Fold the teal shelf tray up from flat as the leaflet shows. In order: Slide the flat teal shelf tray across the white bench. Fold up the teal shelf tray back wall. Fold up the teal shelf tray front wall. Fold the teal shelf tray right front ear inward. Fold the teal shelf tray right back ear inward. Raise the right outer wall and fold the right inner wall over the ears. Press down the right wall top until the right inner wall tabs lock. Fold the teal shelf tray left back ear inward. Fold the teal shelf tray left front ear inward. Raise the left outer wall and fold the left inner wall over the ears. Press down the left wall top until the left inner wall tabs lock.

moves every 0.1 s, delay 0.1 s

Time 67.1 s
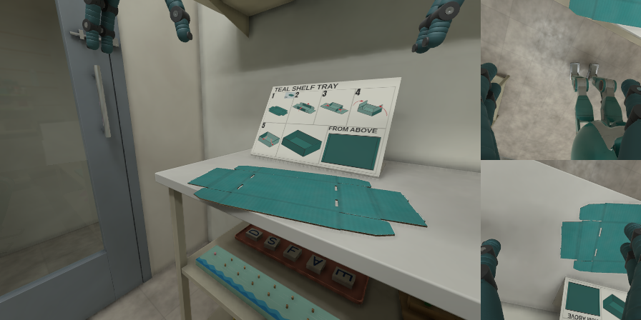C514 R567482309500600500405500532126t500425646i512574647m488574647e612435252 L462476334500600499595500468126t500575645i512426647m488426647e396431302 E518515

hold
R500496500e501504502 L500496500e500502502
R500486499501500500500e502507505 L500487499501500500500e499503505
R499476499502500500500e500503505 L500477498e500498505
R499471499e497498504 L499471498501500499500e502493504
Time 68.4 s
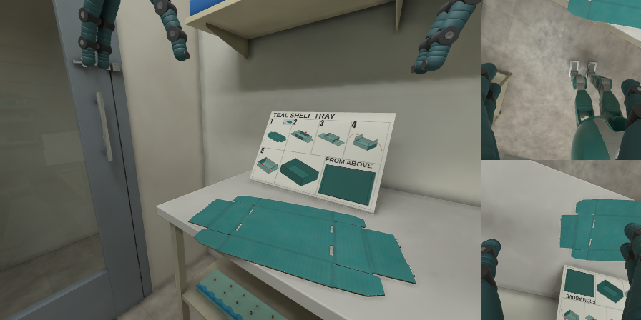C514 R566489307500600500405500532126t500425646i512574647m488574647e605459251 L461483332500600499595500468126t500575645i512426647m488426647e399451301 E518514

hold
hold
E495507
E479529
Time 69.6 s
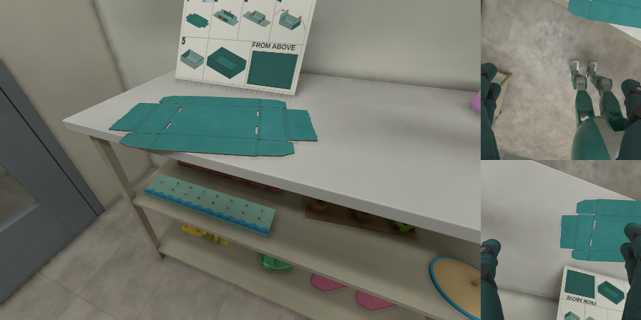C540 R539480326500600500400500501126t500425646i512574647m488574647e593451286 L431474317500600500600500499126t500575645i512426647m488426647e381444268 E500540

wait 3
B500501499
B501504497
B503508493
B504513488
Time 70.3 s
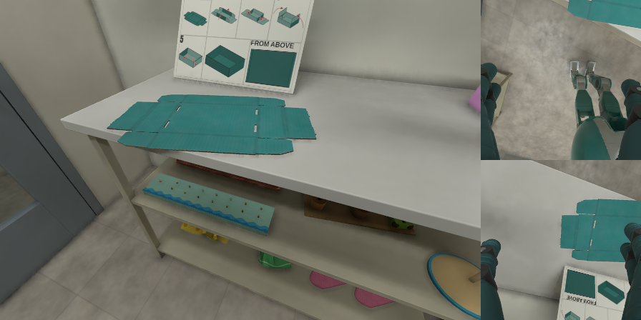C540 R538480326500600500400500500126t500425646i512574647m488574647e593451286 L431474316500600500600500500126t500575645i512426647m488426647e381444268 E500540

B505518484
B506523481
B508526478
B509529475
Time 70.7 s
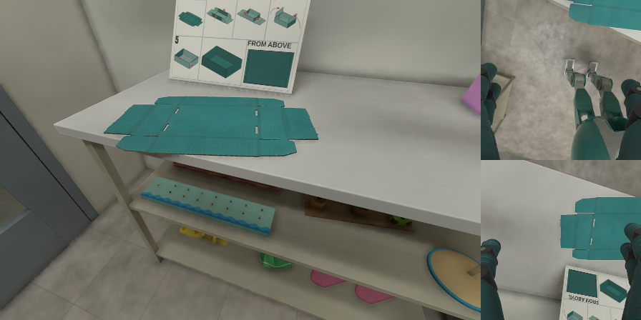C540 R538480326500600500400500500126t500425646i512574647m488574647e593451286 L431474316500600500600500500126t500575645i512426647m488426647e381444268 E500540

R500500501 B510532472
B510534470
B511535469
B511536468
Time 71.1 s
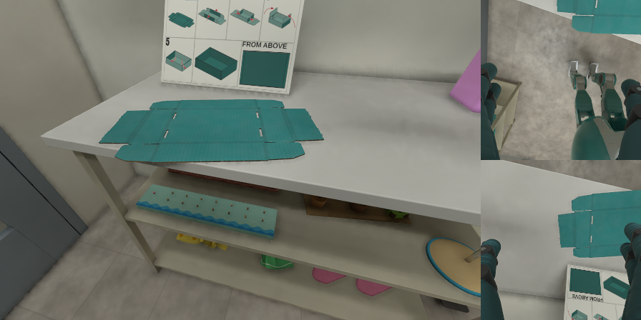C540 R538480326500600500400500500126t500425646i512574647m488574647e593451286 L431474316500600500600500500126t500575645i512426647m488426647e381444268 E500540

B511537468
B512536468
B511535469
B510534470
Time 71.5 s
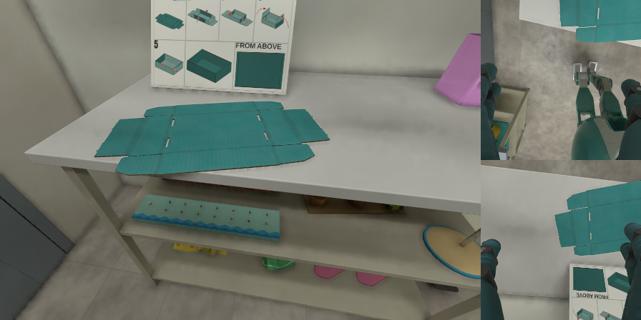C540 R538480326500600500400500500126t500425646i512574647m488574647e593451286 L431474316500600500600500500126t500575645i512426647m488426647e382444268 E500540

L501500500 B510532472
B509529474
B508526477
B507522481
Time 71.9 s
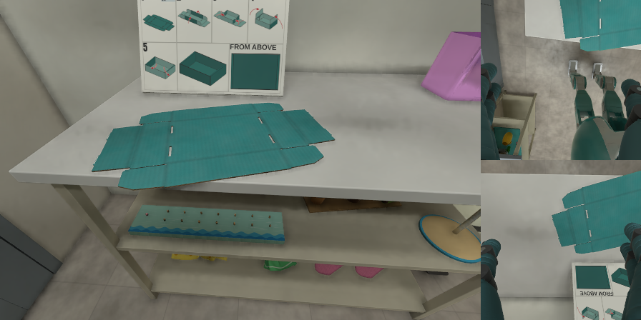C540 R538480326500600500400500500126t500425646i512574647m488574647e594451286 L431474316500600500600500499126t500575645i512426647m488426647e382444268 E500540

B505518485
B504513488
B503509492
B501504496
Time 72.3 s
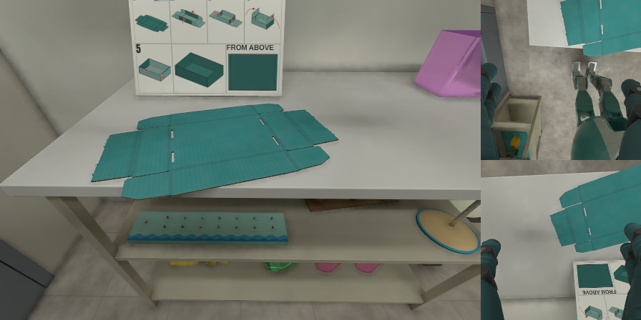C540 R538480326501600500400501500126t500425646i512574647m488574647e594451286 L431474316500600500600500499126t500575645i512426647m488426647e382444268 E500540

hold
hold
hold
hold
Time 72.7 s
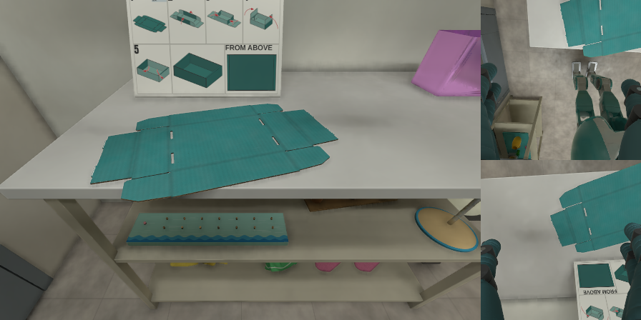C540 R538480326500600500400500500126t500425646i512574647m488574647e593451286 L431474316500600500600500500126t500575645i512426647m488426647e381444268 E500540

hold
hold
hold
hold
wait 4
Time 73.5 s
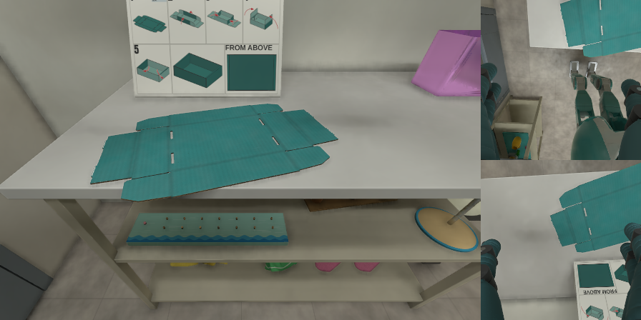C540 R538480326500600500400500500126t500425646i512574647m488574647e593451286 L431474316500600500600500500126t500575645i512426647m488426647e381444268 E500540

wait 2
Lt500503499i500497499m500497499
Lt500511494i500489495m500489495
Lt500520487i500479488m500479488
Lt500524482i500476484m500476484
Lt500517485i500481486m500481486
hold
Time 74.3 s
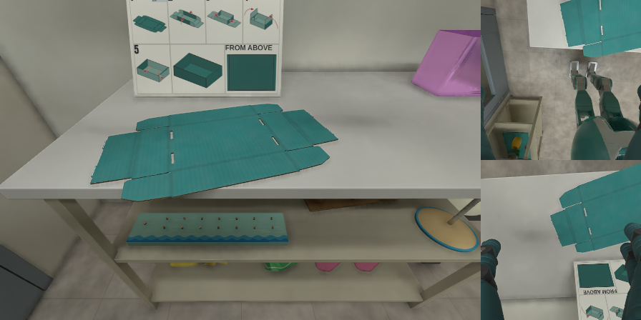C540 R538480326500600500400500500126t500425646i512574647m488574647e593451286 L431474316500600500600500500126t500593635i512408637m488408637e381444268 E500540

hold
hold
R501505500499507501500t500501500i500499500m500499500e503497498 L505512502501501500500e499498498
R501512500499514501500t500510500i500490500m500490500e507495495 L511525503502501500500e499500499
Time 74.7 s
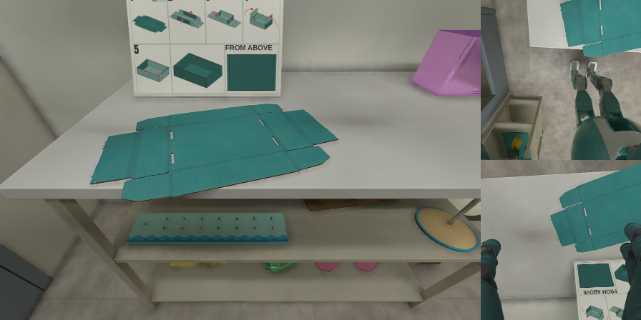C540 R538480326500600500400500500126t500425646i512574647m488574647e593451286 L431474316500600500600500500126t500601626i512398629m488398629e381444268 E500540

R502517500499519502500t500512500i500488500m500488500e510493493 L516535505503501500500
R502520499498523502500t500511500i500489500m500489500e511491492 L519542506503502500500
R503522500497527503500t500508499i500490499m500490499e511494493 L522549507504502500500
R503525500497530503500t500506500i500489500m500489500e511503494 L524554507504502500500
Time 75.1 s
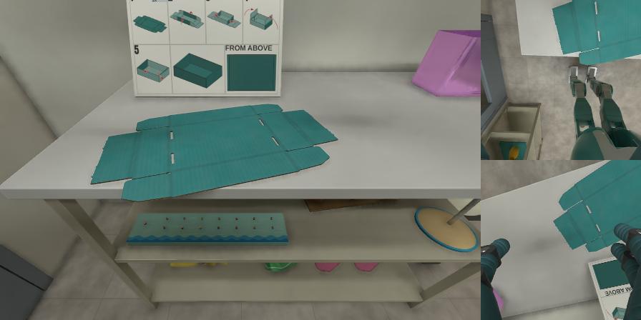C540 R539487326498600498404499527108t500437646i512562647m488562647e597448284 L437489319500600503600500497126t500601626i512398628m488398628e382447269 E500540

R503526499497532503500t500506500i500489500m500489500 L525556508504503500500
R503527499497533503500t500506500i500488500m500488500 L526558508505503500500
R504529499497534503500t500507500i500489496m500489496 L527560508505502500500
R504528500497533504500t500508499i500489491m500489491 L527559508505502500500
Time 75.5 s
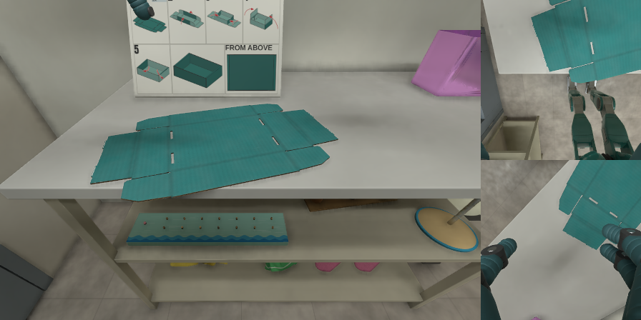C540 R540498326492600496427497569088t500444646i512549647m488549647e601451282 L448513322500600509600501494126t500601626i512398628m488397628e386458276 E500540

R503526500498532504500t500508500i500487485m500487485 L525556508505503500500
R503525499498530503500t500509497i500490488m500490488 L523553507505503500500
R503522499497527502500t500509493i500496493m500496493 L521547507505502500500
R502520499497524502500t500509490i500498497m500498497 L519542506504502500500
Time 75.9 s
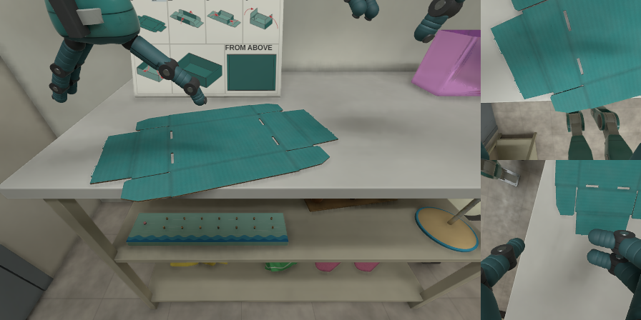C540 R542510326486599498468497595062t500454645i512533633m488533633e606457279 L459538325500599516599502490126t500601626i512398628m488397628e393472282 E500540

R501517499498520502500t500511487 L515534505503501500500
R501512500499515502500t500511494i500497498m500497498 L511526503502501500500
R501506500500508501500t500499501i500500499m500500499 L506514501
Rt500499498i500501500m500501500
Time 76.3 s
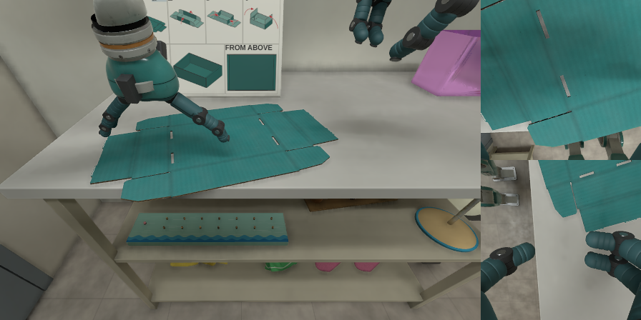C540 R542517325483599500498500600046t500467632i512531630m488531630e609460277 L466553328500598520599502488126t500601626i512398628m488397628e400481284 E500540

Rt500501498i500499500m500499500 L500500500
Rt500508498i500494499m500494499
R500501500t500501498i500500501m500500501 L500501500
Rt500499498i500502501m500502501 L499506500
